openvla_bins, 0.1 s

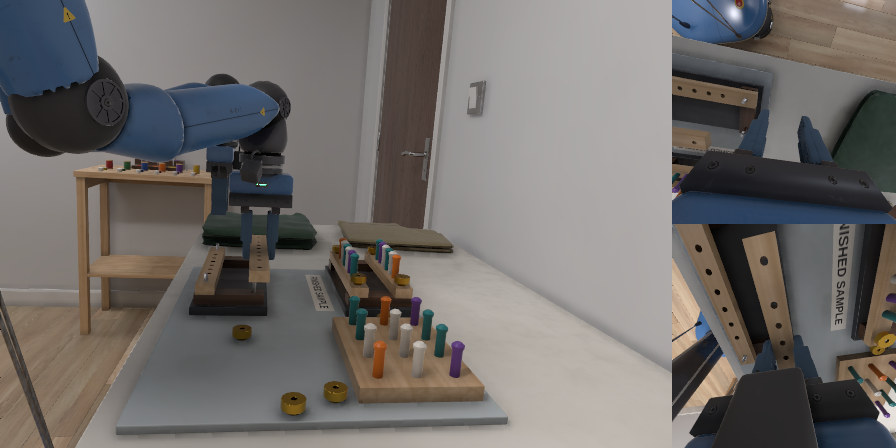R -123 42 774, -7 98 18, 98 4 17, 28. L -236 -35 988, -7 98 18, -16 -19 97, 42. Base. Camera 1067, 7 -98 -18

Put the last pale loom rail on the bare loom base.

121 127 132 129 129 128 1 128 128 128 128 128 128 113 128 128 128
